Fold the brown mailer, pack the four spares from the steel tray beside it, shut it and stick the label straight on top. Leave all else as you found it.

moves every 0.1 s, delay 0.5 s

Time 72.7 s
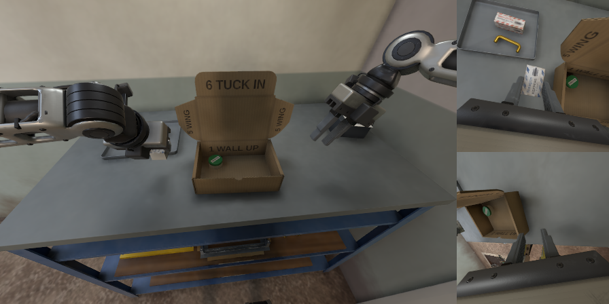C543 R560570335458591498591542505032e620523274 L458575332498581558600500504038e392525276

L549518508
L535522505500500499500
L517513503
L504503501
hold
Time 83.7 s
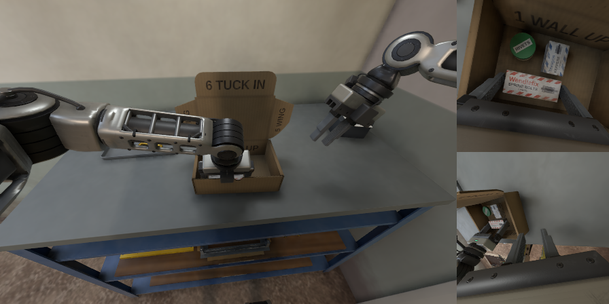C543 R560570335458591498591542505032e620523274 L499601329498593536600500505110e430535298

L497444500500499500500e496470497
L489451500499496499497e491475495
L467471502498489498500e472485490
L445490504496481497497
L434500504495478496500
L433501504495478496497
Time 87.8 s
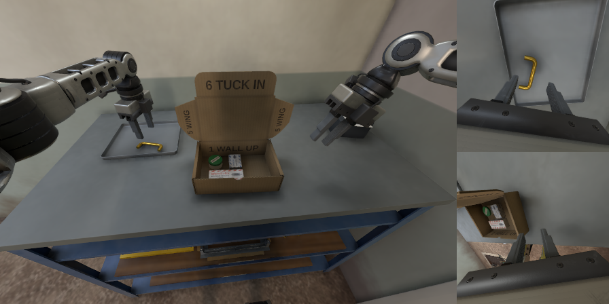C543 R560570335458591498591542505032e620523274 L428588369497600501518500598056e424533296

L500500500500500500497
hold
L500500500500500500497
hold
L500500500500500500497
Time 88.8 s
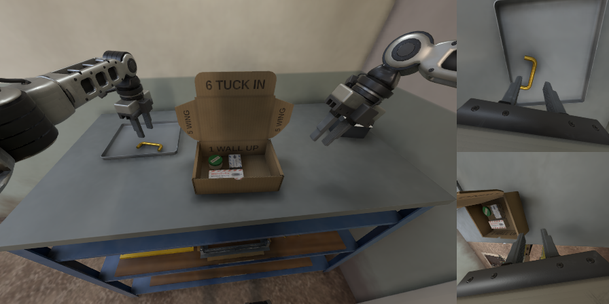C543 R560570335458591498591542505032e620523274 L428588369497600501518500598041e424533296

L504532500
L505538500
L502530501500500500495
L501517501
L500507500500500500495
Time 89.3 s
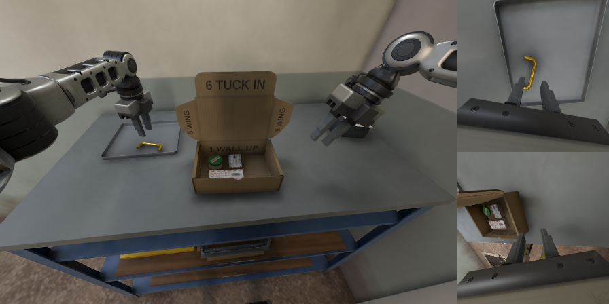C543 R560570335458591498591542505032e620523274 L428588369497600501518500598032e424533296

hold
L499500500500500500495
hold
L500500500500500501495
hold
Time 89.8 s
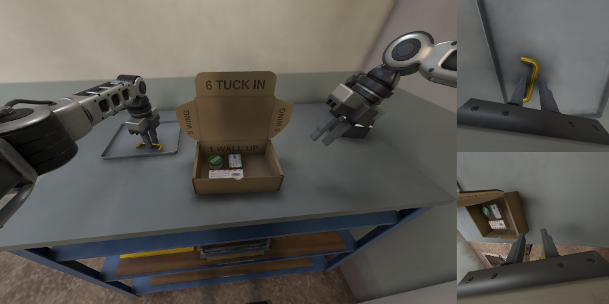C543 R560570335458591498591542505032e620523274 L429603369497600501518500598022e427541297

L500500500500500500497
hold
L500500500500500500497
L499487499
L498466497e485479498
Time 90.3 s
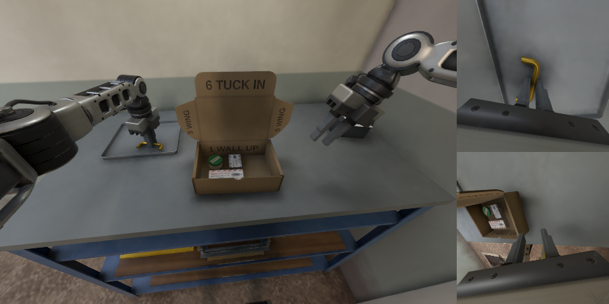C543 R560570335458591498591542505032e620523274 L429603369496600501518500598012e427541297

L498459490500504499500
L500469479500509499497
L501480473500512500500
L502483468500514500500
L504484460500518500500
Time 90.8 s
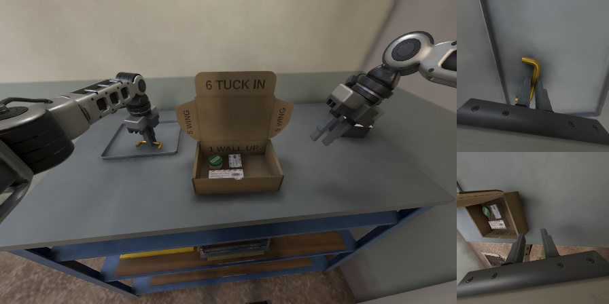C543 R560570335458591498591542505032e620523274 L429599368496600501518500598011e426540296

L506486453500522500500e462491473
L515487451499527500500e470490475
L527488453499531500500
L542490467499532500500
L554494482499530500500
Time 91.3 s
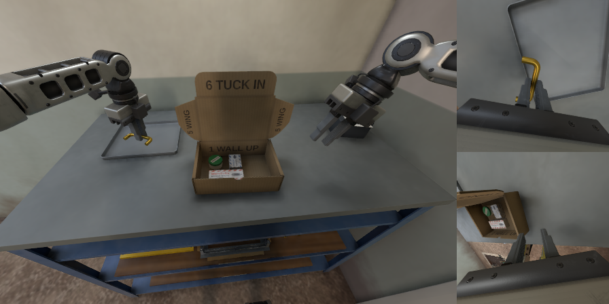C543 R560570335458591498591542505032e620523274 L429585355496600502537500593011e407531288

L562498495499528500500
L563500501499527499500e537497527
L562499503500526499500
L562499503500524500500
L562500503500517500500
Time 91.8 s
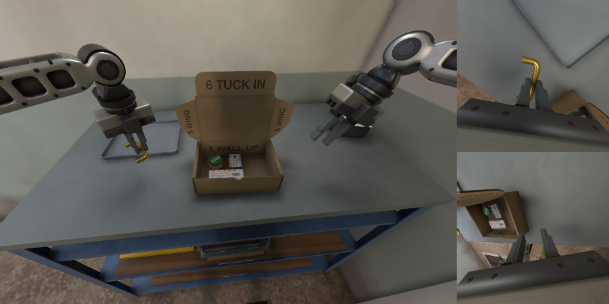C543 R560570335458591498591542505032e620523274 L443579334497600503578500562011e395527279

L562500503500509500500
L561499503501506499500e553497514
L561499503501505499500e556497510
L561499503500505500500e559499505
L561501503500505500500e561501500
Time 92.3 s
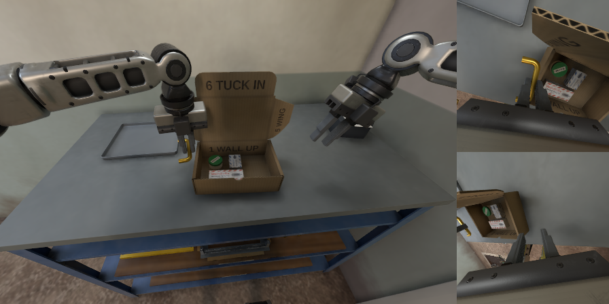C543 R560570335458591498591542505032e620523274 L477579334499600503598501520011e414527292

L555510503e558505496
L547519502501502499500
L528515502
L510505501
hold
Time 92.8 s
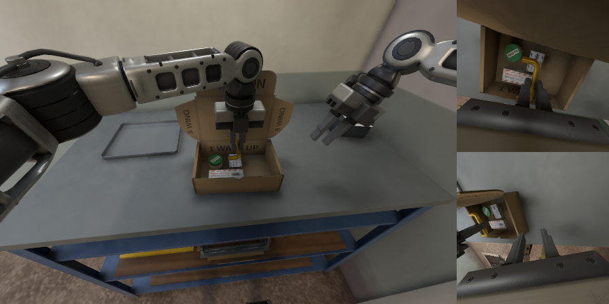C543 R560570335458591498591542505032e620523274 L510578336499600503600501508011e444526299

L499500501500500500500
hold
hold
L499499500
hold
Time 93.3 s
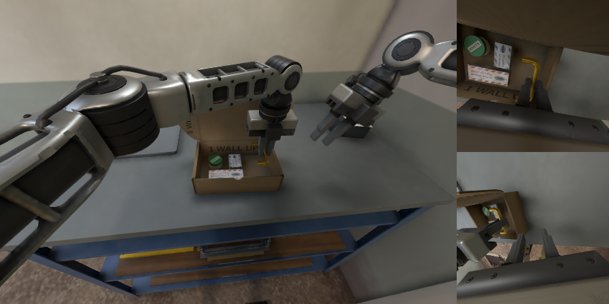C543 R560570335458591498591542505032e620523274 L526584337500600504600500505011e465529297

L499510500
L497532500
L496545499
L497539499
L499525500500500500511
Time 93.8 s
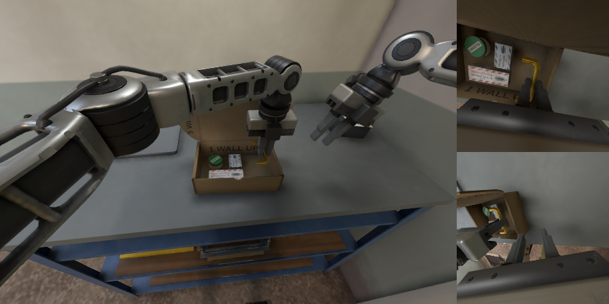C543 R560570335458591498591542505032e620523274 L526584337500600504600500505011e465530297

L500511500
L500503500
hold
hold
hold
